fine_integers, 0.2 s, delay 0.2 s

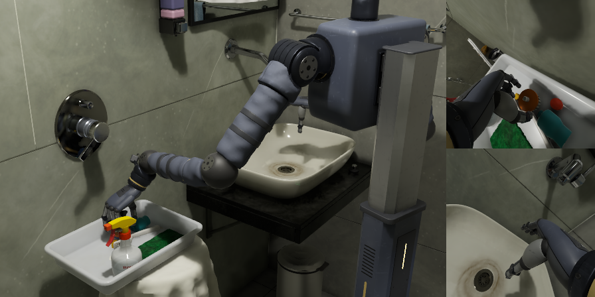R 519 -182 944, 41 12 -90, 86 27 43, 96, tips 15 -12 123, 21 106 124, 4 106 125, -13 107 122, -28 104 102. L 435 570 786, 0 0 -100, -14 -99 0, 43, tips 16 -6 124, 15 -86 125, 6 -43 73, -10 -40 66, -22 -39 59. Base. Camera -911 1148 1622, 75 -54 -38, -58 -81 0
51894,-18186,94410,16799,22817,5074,9600,1497,-1205,12306,2110,10565,12424,396,10633,12532,-1254,10670,12162,-2814,10437,10222,43497,56994,78647,31319,-2221,70,4336,1556,-641,12436,1519,-8612,12539,613,-4342,7316,-957,-4037,6555,-2171,-3902,5910,0,0,0

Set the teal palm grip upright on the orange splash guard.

51878,-18193,94418,16800,22819,5067,9600,1492,-1200,12307,2113,10562,12425,393,10631,12533,-1256,10666,12164,-2815,10434,10224,43751,55818,82444,30470,-5206,905,4335,1551,-647,12437,1523,-8640,12539,614,-4344,7379,-957,-4040,6527,-2156,-3906,5877,1,0,-1
